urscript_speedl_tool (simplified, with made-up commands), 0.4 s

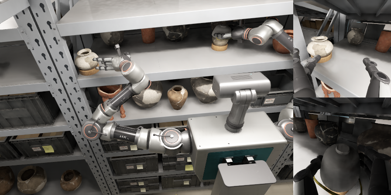R 430 450 1142, -52 15 84, 82 -17 54, 90, tips 0 -58 145, 23 48 147, 0 49 147, -23 51 147. L -204 450 893, -47 12 87, 88 0 47, 112, tips 0 66 145, 23 -102 129, 0 -64 147, -23 -102 129. Base. Camera 2118, -5 63 77, 100 8 0

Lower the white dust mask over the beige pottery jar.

right: speedl(in_tool([-0.029, -0.005, 0.010, 0.01, -0.09, -0.03]), a=5)
right: rq_move(81)
right: set_thumb([0.000, -0.005, -0.001])
right: set_index([0.000, 0.000, 0.000])
right: set_middle([0.000, 0.000, 0.000])
right: set_ring([0.000, 0.000, 0.000])
left: speedl(in_tool([0.000, 0.000, 0.000, 0.00, 0.00, 0.00]), a=5)
left: rq_move(28)
left: set_thumb([0.000, 0.000, 0.000])
left: set_index([0.000, 0.000, 0.000])
left: set_middle([0.000, 0.000, 0.000])
left: set_ring([0.000, 0.000, 0.000])
set_base([0.000, 0.000, 0.000])
